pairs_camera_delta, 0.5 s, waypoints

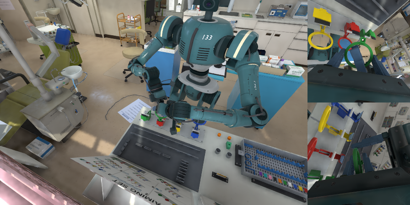R 52 57 715, 29 94 16, 24 9 -97, 24. L 45 42 709, -27 6 96, -94 -23 -25, 79. Base. Camera 1533, 0 -73 -69

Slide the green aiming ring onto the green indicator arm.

R: position x=+3 y=+9 z=+1 rotation rx=-0.1 ry=+0.0 rz=+0.1 grip=-24 | L: grip=-9
